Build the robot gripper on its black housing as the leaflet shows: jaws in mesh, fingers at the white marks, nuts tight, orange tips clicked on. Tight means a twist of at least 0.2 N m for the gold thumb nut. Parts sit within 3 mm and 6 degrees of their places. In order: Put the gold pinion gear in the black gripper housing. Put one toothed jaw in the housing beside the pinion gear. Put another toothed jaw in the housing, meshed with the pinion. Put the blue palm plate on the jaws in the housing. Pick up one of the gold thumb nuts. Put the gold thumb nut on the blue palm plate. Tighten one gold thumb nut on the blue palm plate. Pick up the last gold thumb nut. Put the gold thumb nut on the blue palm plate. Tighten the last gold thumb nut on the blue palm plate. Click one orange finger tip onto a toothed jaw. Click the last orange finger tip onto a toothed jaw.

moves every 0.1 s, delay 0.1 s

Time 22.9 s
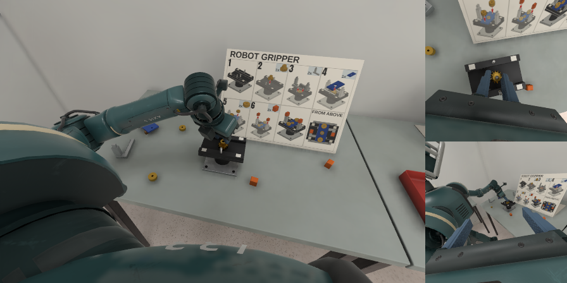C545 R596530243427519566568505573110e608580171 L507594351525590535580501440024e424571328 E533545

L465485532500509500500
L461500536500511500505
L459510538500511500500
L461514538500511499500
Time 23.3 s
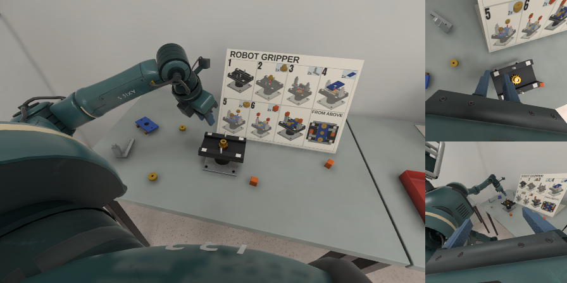C545 R596530243427519566568505573110e608580171 L494587363529590531572501430029e410561324 E533545

L465516541500511499500
L470516544500511500500
L477515547501510501500
L484514550501510500504
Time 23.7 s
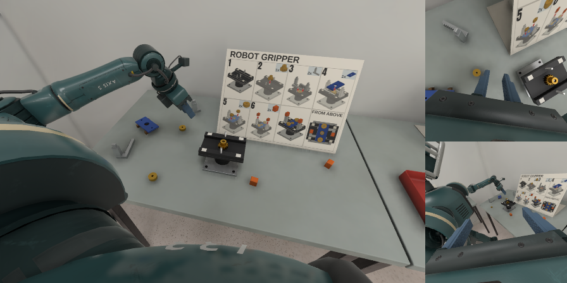C545 R596530243427519566568505573110e608580171 L479593381535590526560500420029e403557320 E533545

L492514552501510500500
L498513552500509501500
L504510546500507501500
L507507539501506501500
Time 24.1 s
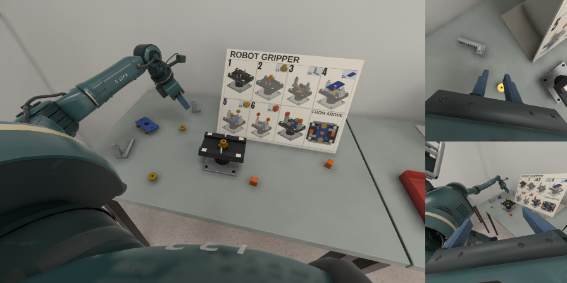C545 R596530243428519566568505573110e608580171 L474598403539590521548499412033e416563327 E533545

L506505528501504501500
L505502519501503501500
L504501509
hold
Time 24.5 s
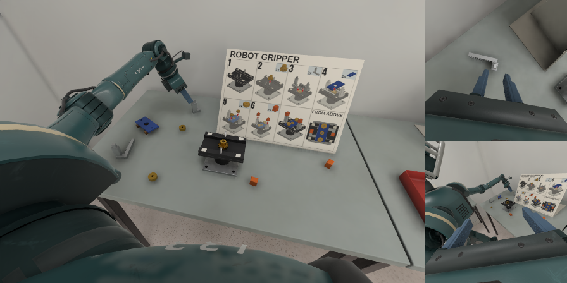C545 R596530243428519566568505573110e608580171 L476601415540590518543499410033e431562335 E533545

hold
hold
hold
L504508503
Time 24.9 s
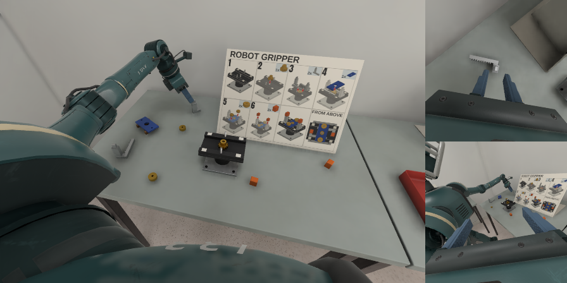C545 R596530243427519566568505573110e608580171 L476601416540590519542500409033e432562335 E533545

L508517506500499499497
L509522506
L507522504500500500496
L505519502
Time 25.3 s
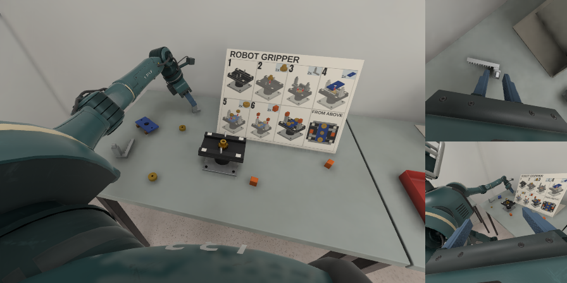C545 R596530243427519566568505573110e608580171 L479608418541589519543500410028e436563336 E533545

L504516501
L502509501
hold
hold
